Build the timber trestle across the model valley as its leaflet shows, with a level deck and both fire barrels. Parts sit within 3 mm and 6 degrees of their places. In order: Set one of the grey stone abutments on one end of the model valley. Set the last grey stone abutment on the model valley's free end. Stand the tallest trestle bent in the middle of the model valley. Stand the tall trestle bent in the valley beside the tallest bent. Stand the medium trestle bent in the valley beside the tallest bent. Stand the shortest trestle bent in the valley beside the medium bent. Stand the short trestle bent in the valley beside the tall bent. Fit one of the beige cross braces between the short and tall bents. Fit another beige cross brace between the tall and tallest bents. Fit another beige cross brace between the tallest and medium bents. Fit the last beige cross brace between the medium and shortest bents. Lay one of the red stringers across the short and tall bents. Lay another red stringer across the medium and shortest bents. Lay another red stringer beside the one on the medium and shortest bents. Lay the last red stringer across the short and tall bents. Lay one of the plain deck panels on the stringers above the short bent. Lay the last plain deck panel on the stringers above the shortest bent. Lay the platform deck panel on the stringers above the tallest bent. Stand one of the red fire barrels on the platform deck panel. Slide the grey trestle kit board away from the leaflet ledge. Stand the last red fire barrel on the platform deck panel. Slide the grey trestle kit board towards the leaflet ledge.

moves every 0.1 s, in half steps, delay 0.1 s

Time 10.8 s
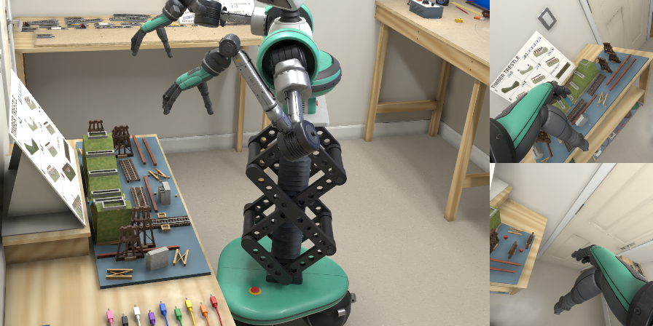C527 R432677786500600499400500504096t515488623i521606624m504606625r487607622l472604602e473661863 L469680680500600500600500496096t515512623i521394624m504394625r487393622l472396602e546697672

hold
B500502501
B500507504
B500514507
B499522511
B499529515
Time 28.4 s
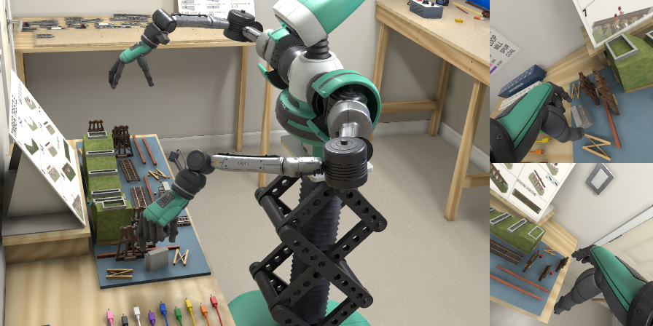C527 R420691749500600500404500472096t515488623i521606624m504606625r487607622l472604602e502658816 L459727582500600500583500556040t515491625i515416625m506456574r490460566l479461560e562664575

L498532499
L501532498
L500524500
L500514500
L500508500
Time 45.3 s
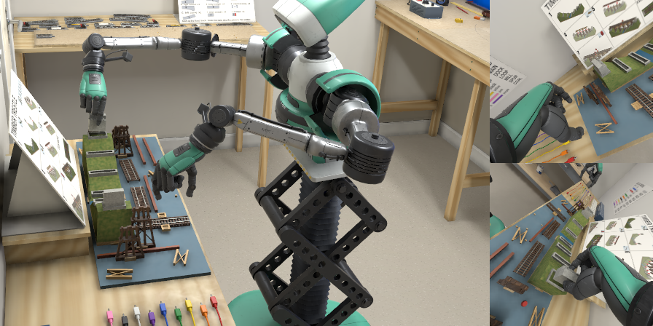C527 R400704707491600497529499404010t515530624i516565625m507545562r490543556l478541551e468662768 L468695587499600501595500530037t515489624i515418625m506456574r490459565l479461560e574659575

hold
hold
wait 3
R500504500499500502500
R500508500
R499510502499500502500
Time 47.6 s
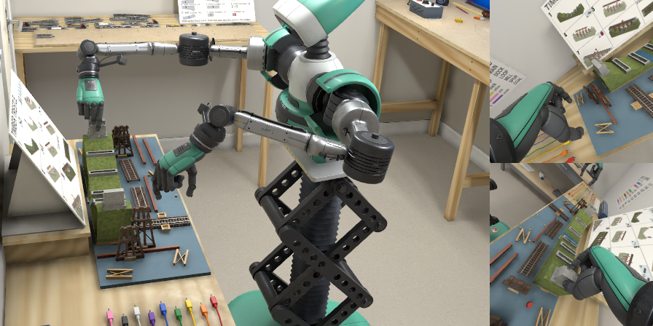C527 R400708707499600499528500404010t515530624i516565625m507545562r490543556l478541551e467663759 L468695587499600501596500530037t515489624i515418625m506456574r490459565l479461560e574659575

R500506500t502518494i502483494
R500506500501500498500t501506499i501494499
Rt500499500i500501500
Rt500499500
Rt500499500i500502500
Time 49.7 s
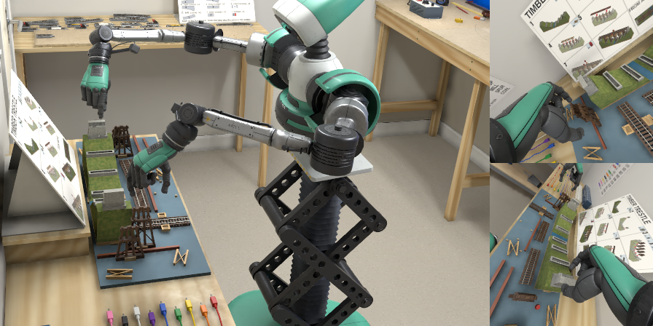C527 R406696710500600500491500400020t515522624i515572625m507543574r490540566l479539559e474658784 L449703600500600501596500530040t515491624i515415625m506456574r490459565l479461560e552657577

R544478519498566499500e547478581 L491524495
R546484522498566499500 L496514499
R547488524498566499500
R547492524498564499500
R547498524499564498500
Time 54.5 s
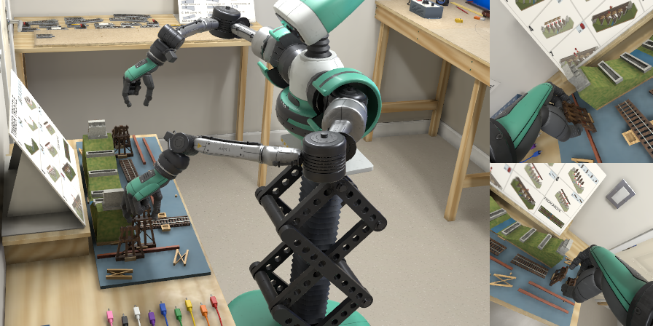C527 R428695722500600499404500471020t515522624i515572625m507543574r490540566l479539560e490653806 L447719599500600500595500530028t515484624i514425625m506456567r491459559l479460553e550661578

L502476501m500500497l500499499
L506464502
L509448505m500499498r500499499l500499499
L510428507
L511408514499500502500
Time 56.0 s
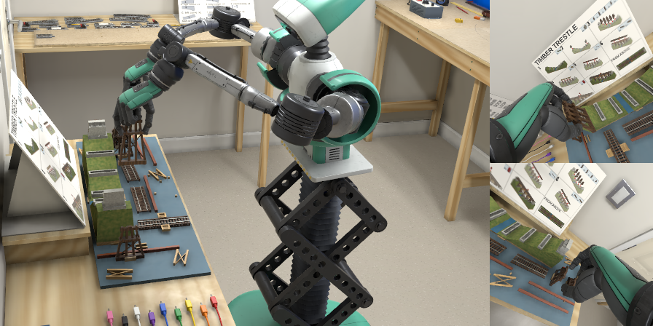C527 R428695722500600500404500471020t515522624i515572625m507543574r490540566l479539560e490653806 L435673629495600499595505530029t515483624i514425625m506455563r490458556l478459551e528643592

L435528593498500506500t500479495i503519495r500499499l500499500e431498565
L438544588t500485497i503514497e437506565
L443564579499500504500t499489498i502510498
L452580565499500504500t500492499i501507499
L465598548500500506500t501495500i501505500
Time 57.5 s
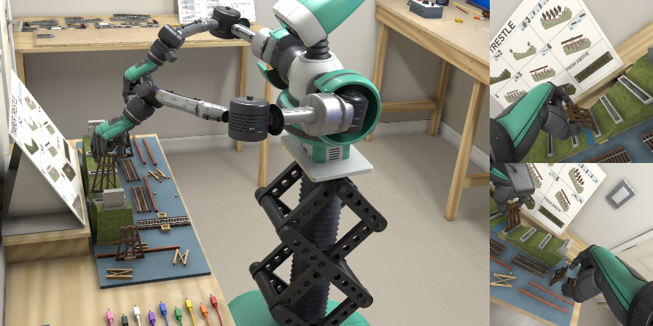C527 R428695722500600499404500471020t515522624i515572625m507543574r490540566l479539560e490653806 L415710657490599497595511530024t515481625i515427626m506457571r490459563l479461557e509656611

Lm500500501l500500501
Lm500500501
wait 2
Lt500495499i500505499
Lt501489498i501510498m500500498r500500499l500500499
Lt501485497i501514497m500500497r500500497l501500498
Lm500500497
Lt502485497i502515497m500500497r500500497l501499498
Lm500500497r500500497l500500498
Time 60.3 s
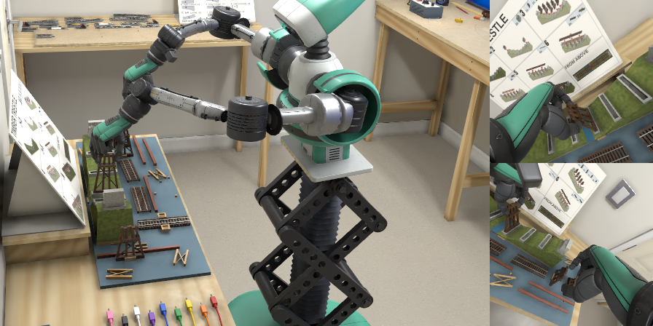C527 R428695722500600499404500471020t515522624i515572625m507543574r490540566l479539560e490653806 L414710657498600500595502530022t515479624i515429625m506455563r490457557l478458552e508656613

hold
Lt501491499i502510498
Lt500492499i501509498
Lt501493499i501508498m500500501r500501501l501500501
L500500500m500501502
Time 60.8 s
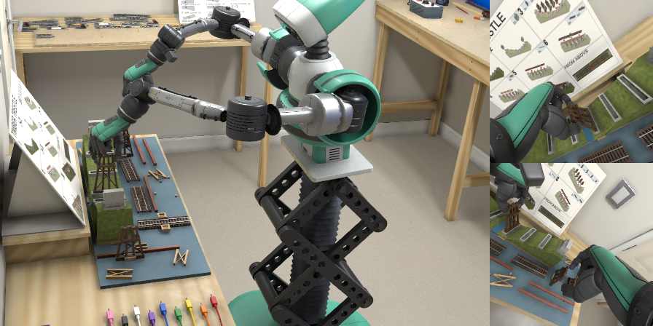C527 R428695722500600499404500471020t515522624i515572625m507543574r490540566l479539560e490653806 L414710657498600501595501530023t515480625i515429625m506455563r490457556l478458551e508657613

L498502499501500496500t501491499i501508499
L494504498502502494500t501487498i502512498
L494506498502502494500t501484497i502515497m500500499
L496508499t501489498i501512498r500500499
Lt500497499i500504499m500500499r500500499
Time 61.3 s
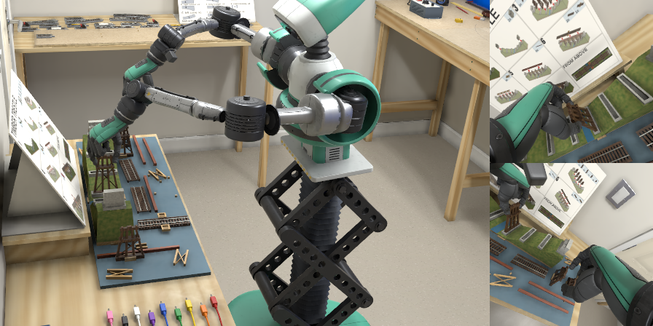C527 R428695722500600499404500471020t515522624i515572625m507543574r490540566l479539560e490653806 L414711657502600502596498529022t516479625i515429626m506456564r490458557l479458552e507657614

L500502500t500501500i500499500m500500501r500500501
Lt500501500i500498500r500500501
Lt500502500i500498500
Lt500502500i500497500
Lt500506500i500494500m500500501r500500501l500501501
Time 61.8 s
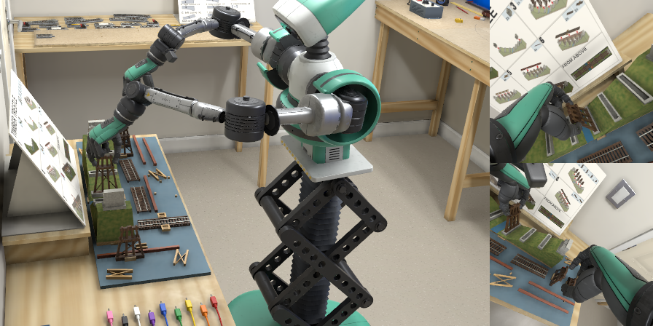C527 R428695722500600499404500471020t515522624i515572625m507543574r490540566l479539560e490653806 L413712657502600502596498530026t515482625i515426626m506456565r490458558l479458552e507658614

Lt500509500i500491500m500501505r500502503l500502504
Lt500507500m500501507r500503504l500501503
Lm500500506r500503504l500501503
Lm500500504r500501503l500500503
Lm500500503
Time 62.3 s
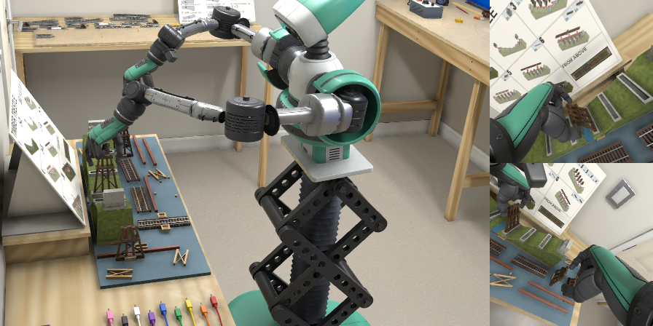C527 R428695722500600499404500471020t515522624i515572625m507543574r490540566l479539560e490653806 L413712657502600502596498530038t515490625i515417626m506456572r490461562l478460556e507658614

Rt500496500i500504500 L500498500r500500502
R494498507t500490500i500509500 L500490500r500500502l500500502
R486502512t500487500i500512500 L500482500
R474522517 L503466497r500499502l501501501
R463544518 L509456492l501501501
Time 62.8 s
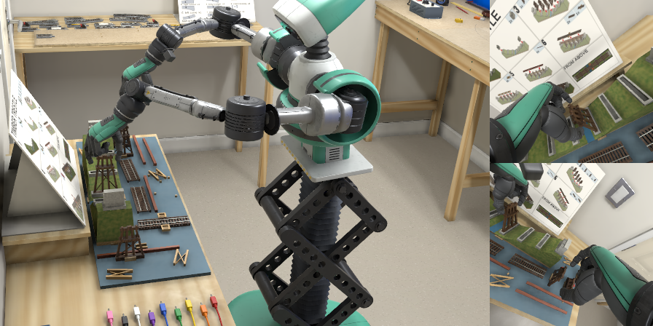C527 R425696724500600499404500471037t515511624i515583625m507543574r490540566l479539560e490654807 L414708656502600502595498530038t515490625i515417626m506457574r490461565l478460559e507656614

R455558510500502500500 L524446474e522468469
R454556499 L542446450
R464548494 L563450423
R475536493 L577460408500500500500
R489522495e492498491 L588472401
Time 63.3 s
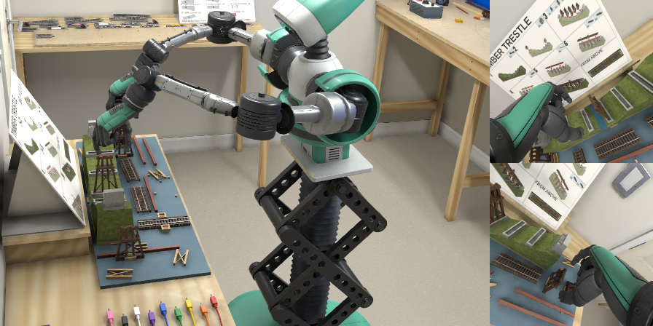C527 R415709724501600499404501472040t515509624i515585625m507543574r490540566l479539560e486657803 L425696643501600501596499530038t515490625i515417626m506457574r490460566l479461560e518651599

R497512497 L590480401500500500500
R500504500 L588486401e602502424
L588488399e607504434
L588492399e611512443
L586494400500500500500e612516454
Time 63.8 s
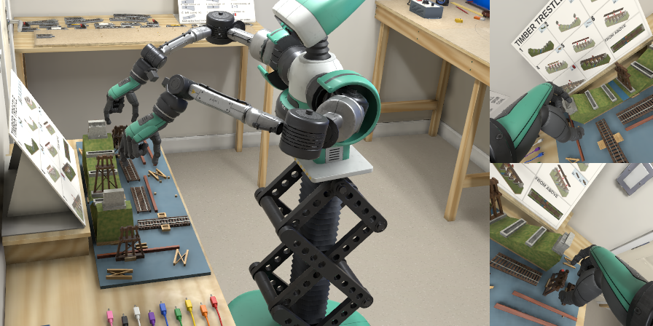C527 R415711724500600499404500472040t515509624i515585625m507543574r490540566l479539560e486657803 L447693618500600501595500530038t515490625i515417626m506457574r490460566l479461560e544652581

L579498411
L568502424498500499500
L551506442
L535508460
L519510477
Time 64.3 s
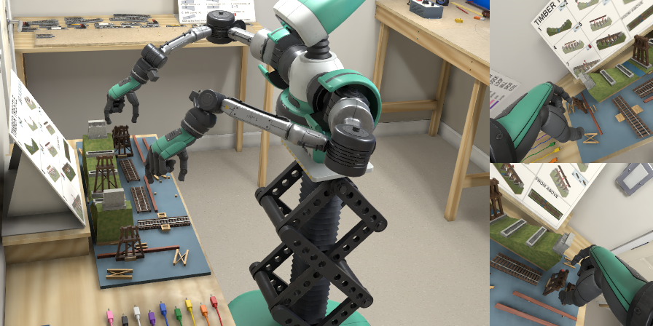C527 R415711724500600499404500472040t515509624i515585625m507543574r490540566l479539560e486656803 L463693601499600501595500530038t515490625i515417626m506457574r490460566l479461560e565656575

L510508488
L504504495
L502502499
hold
hold
hold
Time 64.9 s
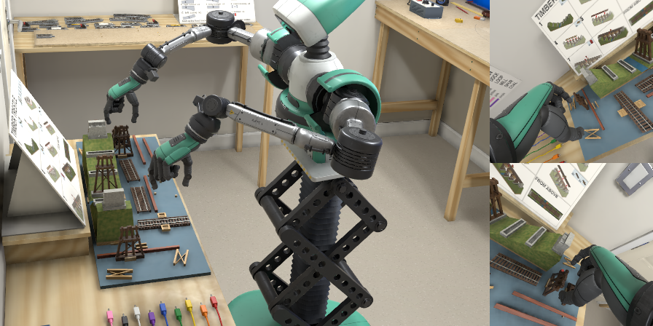C527 R415711724500600499404500472040t515509624i515585625m507543574r490540566l479539560e486656803 L464695599500600501595500530038t515490625i515417626m506457574r490460566l479461560e567657575

R502508501
R502518501
R502528501
R500534500
R500536500
R500536500
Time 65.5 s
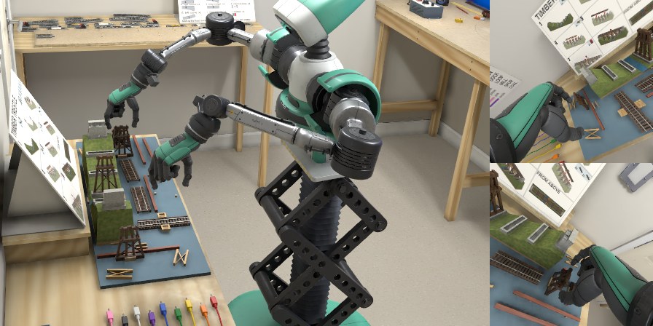C527 R415717724500600499404500472040t515509624i515585625m507543574r490540566l479539560e485659802 L464695599500600501595500530038t515490625i515417626m506457574r490460566l479461560e567657575

R500530500
R500522500
R500514500
R500508500
hold
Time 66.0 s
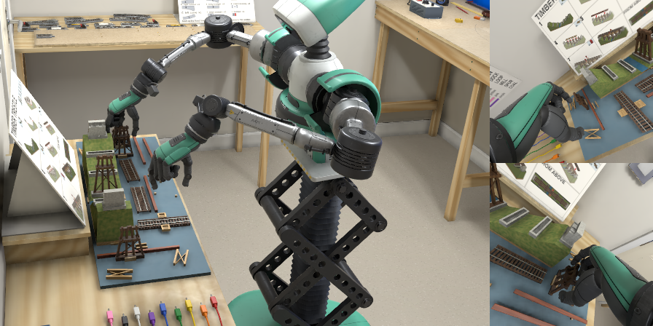C527 R415723724500600499404500472040t515509624i515585625m507543574r490540566l479539560e485660802 L464695599500600501595500530038t515490625i515417626m506457574r490460566l479461560e567657575

hold
Rt500505500i500496500
Rt500510500i500491500
Rt500504500i500494500
Rt500507500i500494500r500500499l500500499
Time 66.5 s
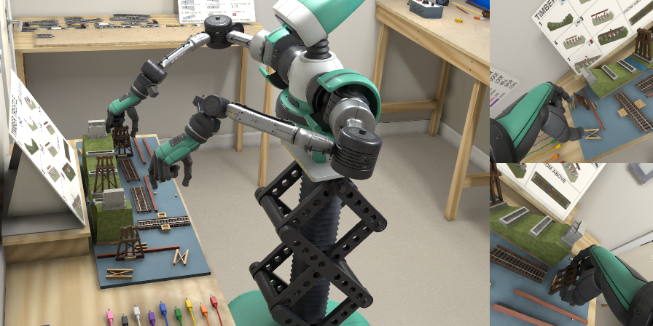C527 R415723724500600499404500472030t515515624i515578625m507543574r490540566l479539560e485660802 L464695599500600501595500530038t515490625i515417626m506457574r490460566l479461560e567657575

Rt501514498i501487498m500500497r500500497l500500498
Rt502523496i502479496l500500497
Ri502479496m500500497r500500497l501500497
Rt502523495i503477495m500500497r500500497
Ri502477495m500500497r500500497l501501498
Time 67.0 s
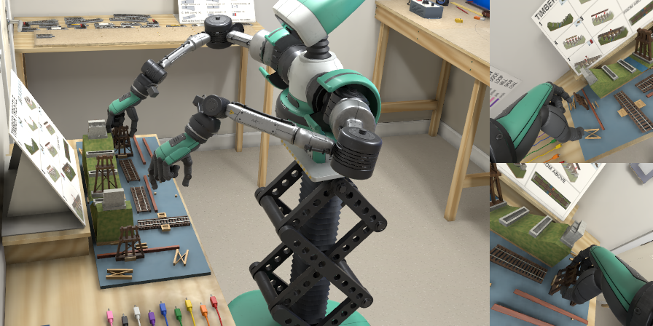C527 R415723724500600499404500472027t515517624i515577625m507543570r490540562l479539556e485660802 L464695599500600501595500530038t515490625i515417626m506457574r490460566l479461560e567657575

Rm500500497r500500497l500500498
Rm500500497r500500497l500500498
Rm500500497l500500498
R500496500t501523495m500500497r500501497l500501498
R500488500
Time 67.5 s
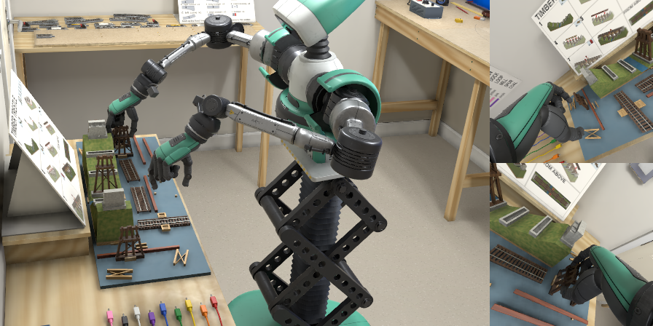C527 R415723724500600499404500472027t515518624i514577625m507543565r490540558l479540553e485660802 L464695599500600501595500530038t515490625i515417626m506457574r490460566l479461560e567657575

R500476500m500501498l500501499
R502464501
R506446500r499501499l500501499
R515428498
R522410488499500502500
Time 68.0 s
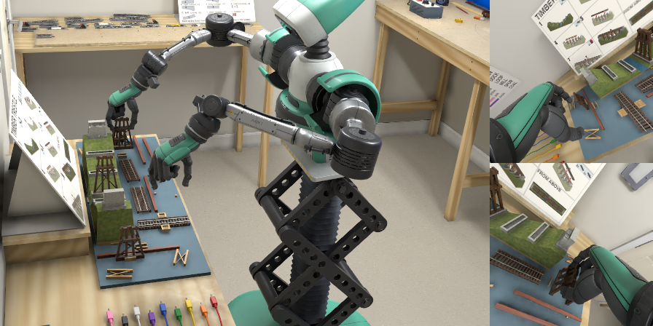C527 R416712724500600499404500472028t515518624i514577625m507544563r490542556l478541551e486658803 L464695599500600501595500530038t515490625i515417626m506457574r490460566l479461560e567657575

R525400472m500501499r500502499e497466495
R526402449499498502500e484460476
R520412425499498504500e471460456
R515428406
R510446395499500502500
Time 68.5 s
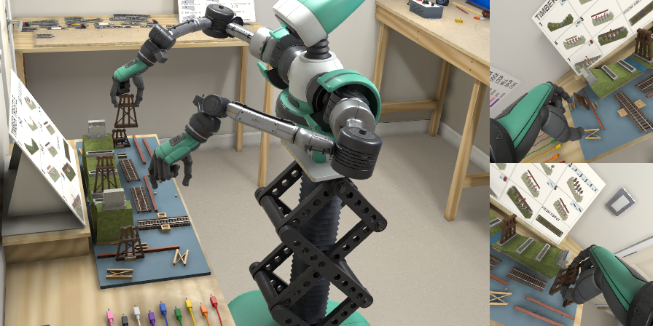C527 R422690710497600498404497472028t515518624i514577625m507545563r490543556l478541551e482649796 L464695599500600501595500530038t515490625i515417626m506457574r490460566l479461560e567657575

R504458387499500502500
R501472384499500504500e458472402
R500482381499500504500e464474396
R498488380499500504500e471480393
R498496380499500504500e478488391
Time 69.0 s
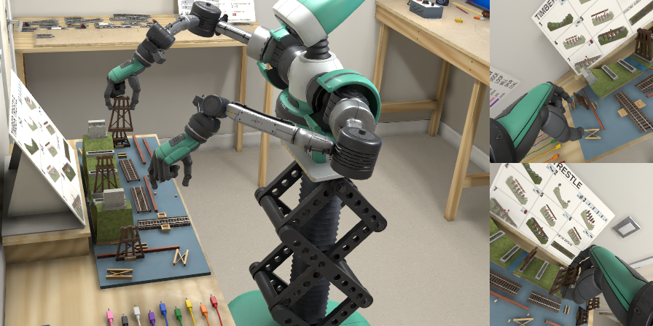C527 R422683680496600498404495472028t515518624i514577625m507545563r490543556l478541551e472642771 L464694599500600501595500530038t515490625i515417626m506457574r490460566l479461560e567657575

R498504380498500506500e485496389
R497514382e493502391
R497528384498500506500e498512389
R496546394e504520395
R498570410496500505500
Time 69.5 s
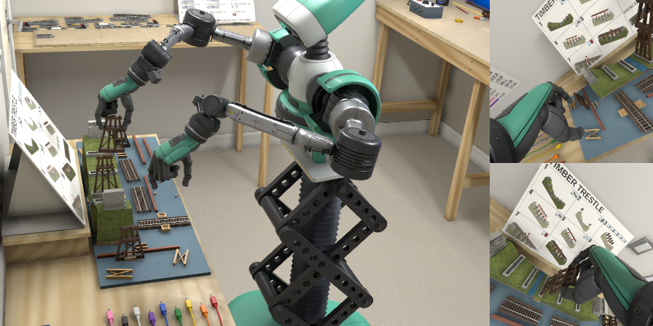C527 R422688651493600498404492472028t515518624i514577625m507545563r490543556l478541551e470643743 L464694599500600501595500530038t515490625i515417626m506457574r490460566l479461560e567657575

R497584434t500523495
R496586463
R498578487499500504500
R498562499
R499540502
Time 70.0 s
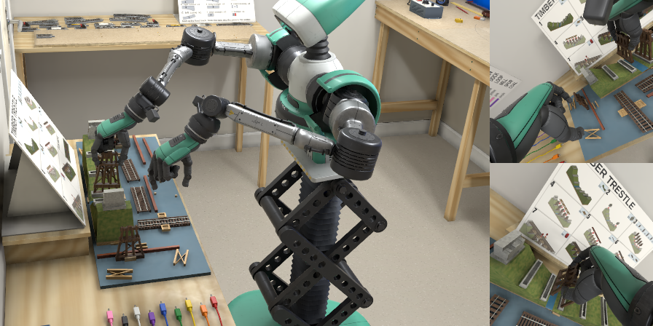C527 R421707641490599497405490472028t513518624i514577625m507545563r490543556l478541551e470653733 L464695599500600501595500530038t515490625i515417626m506457574r490460566l479461560e567657575

R499524502
R499512502
R500506500
Re502492501
hold
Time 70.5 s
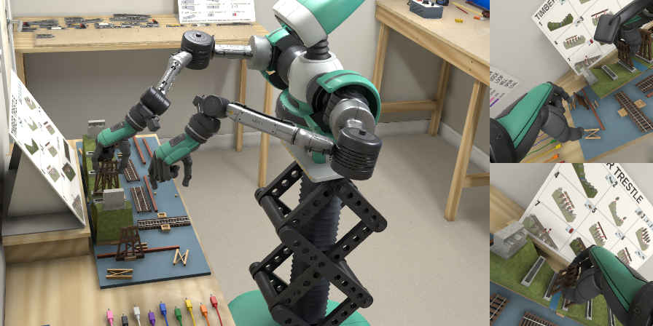C527 R421711641490599497405490472028t513518624i514577625m507545563r490543556l478541551e470655733 L464695599500600501595500530038t515490625i515417626m506457574r490460566l479461560e567657575

hold
hold
hold
R499502502495502496500
R499506504491502495500
R499508504493502496500
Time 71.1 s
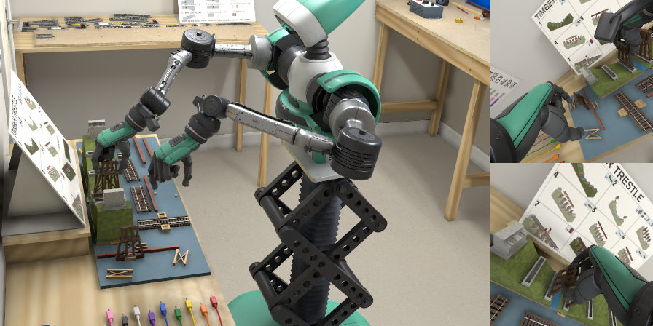C527 R421711642492599494404490473028t513518624i514577625m507545563r490543556l478541551e470655734 L464695599500600501595500530038t515490625i515417626m506457574r490460566l479461560e567657575

R501508502
R502506501
R502506501
R504504501t503523495
R508504502
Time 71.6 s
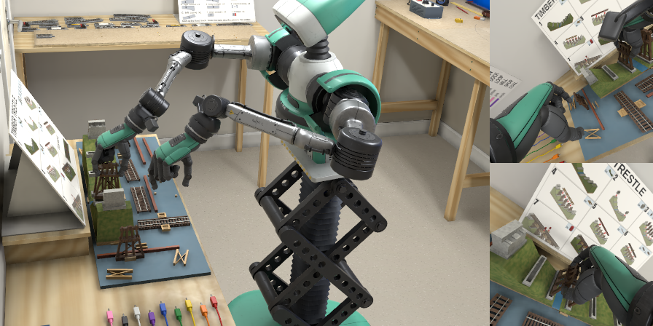C527 R421713642493599492404491474028t513518624i514577625m507545563r490543556l478541551e470656735 L464695599500600501595500530038t515490625i515417626m506457574r490460566l479461560e567657575

R506502502501500498500
R499502502502500494500
R494504498503500490500
R490504497503500488500
hold
